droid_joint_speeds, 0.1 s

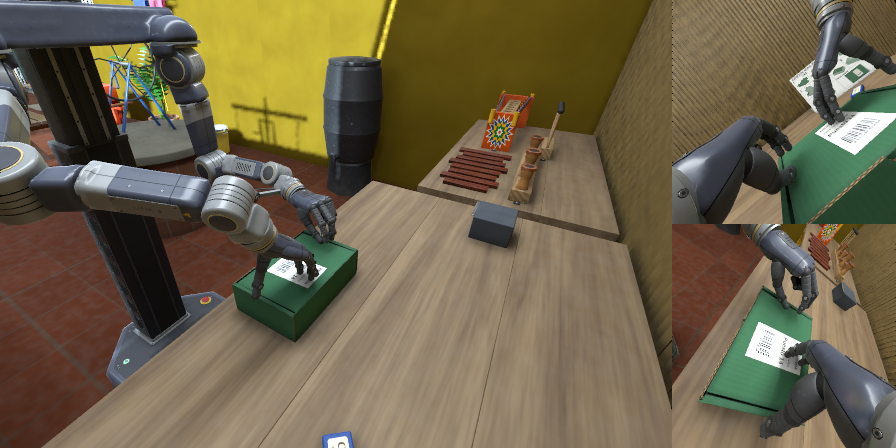R joints 13 73 -83 42 98 -64 -56, 612 -46 877, -2 -12 -99, 22 97 -13, 96, tips 15 -12 123, 21 106 124, 7 121 122, -12 107 121, -28 104 102. L joints 29 9 -34 88 37 -23 -32, 601 132 879, 60 -18 -78, -74 22 -63, 21, tips 16 -30 123, 24 -66 125, 6 -66 125, -10 -40 66, -22 -39 60. Torso joints 598. Base. Camera 962 -416 1334, -43 73 -53, 85 52 1

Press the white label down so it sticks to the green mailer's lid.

[0.42, -0.09, -0.13, 0.79, -0.22, 0.08, 0.42, 0.03, 0.000, 0.000, 0.000, 0.000, 0.000, 0.000, -0.012, -0.029, 0.004, 0.000, 0.000, 0.000, 0.000, 0.000, 0.000, 0.00, 0.00, 0.00, -0.01, 0.00, 0.00, 0.00, 0.46, 0.000, 0.000, 0.000, 0.000, 0.000, 0.000, 0.000, 0.000, 0.000, 0.000, 0.000, 0.000, 0.000, 0.000, 0.000, 0.000, 0.000, 0.000, 0.00]
